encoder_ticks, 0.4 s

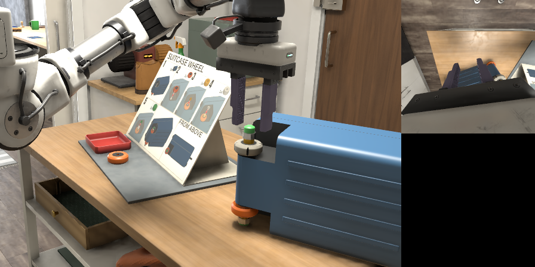R joints -16 110 67 110 62 103 65, 528 -287 301, 0 -1 -100, -23 97 0, 40. Torso joints 687. Camera 17 -795 519, 59 74 -32, 78 -62 2
1868,3305,2808,3301,2755,3217,2786,40,687

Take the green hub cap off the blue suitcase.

1737,3276,2819,3294,2787,3228,2774,40,687
